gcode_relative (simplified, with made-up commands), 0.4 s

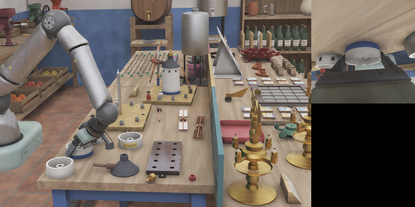R 355 -30 22, -60 32 -73, -48 -88 0, 97. Base. Camera 795 -1416 647, -10 95 -31, 99 10 -3

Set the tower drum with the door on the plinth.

G91 G1 X13.6 Y12.1 Z39.1 A0.0 B0.0 C0.0 S86.9
